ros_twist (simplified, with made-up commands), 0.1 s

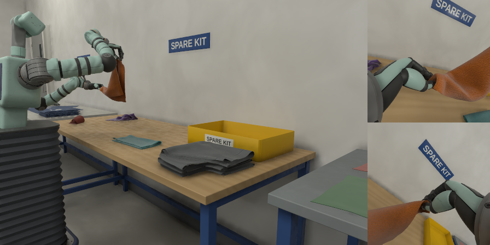R 565 -91 472, 42 -7 -91, 89 -17 43, 0, tips 13 32 105, 18 43 106, 3 37 105. L 551 106 274, 15 -89 -43, -99 -15 -4, 0, tips 13 -31 105, 19 -44 106, 7 -43 106. Base. Camera -320 -1569 349, 68 71 -16, 72 -69 0

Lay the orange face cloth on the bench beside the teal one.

right_twist: {linear: {x: -0.003, y: 0.007, z: 0.002}, angular: {x: 0.00, y: 0.00, z: 0.00}}
right_gripper: {position: 0.000}
right_thumb: {thumb_x: 0.000, thumb_y: 0.000, thumb_z: 0.000}
right_index: {index_x: 0.000, index_y: 0.000, index_z: 0.000}
right_middle: {middle_x: 0.000, middle_y: 0.000, middle_z: 0.000}
left_twist: {linear: {x: -0.001, y: -0.001, z: -0.005}, angular: {x: 0.00, y: 0.00, z: 0.00}}
left_gripper: {position: 0.000}
left_thumb: {thumb_x: 0.000, thumb_y: 0.000, thumb_z: 0.000}
left_index: {index_x: 0.000, index_y: 0.000, index_z: 0.000}
left_middle: {middle_x: 0.000, middle_y: 0.000, middle_z: 0.000}
cmd_vel: {linear: {x: 0.000, y: 0.000}, angular: {z: 0.00}}
